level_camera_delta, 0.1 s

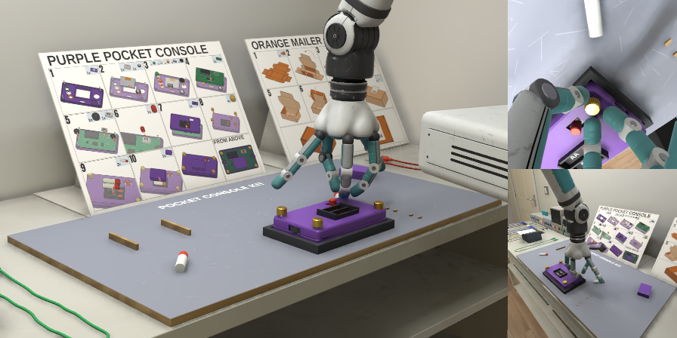R 157 358 1293, 0 100 0, 54 0 -84, 22, tips 0 -19 147, 112 -37 129, 11 16 146, -11 16 147, -110 -36 132. Base. Camera 424, 1 25 97, 100 -2 0

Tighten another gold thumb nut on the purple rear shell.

R500505500500500500501t500500500i501500499m499500500r500500500l496499496 B500500500
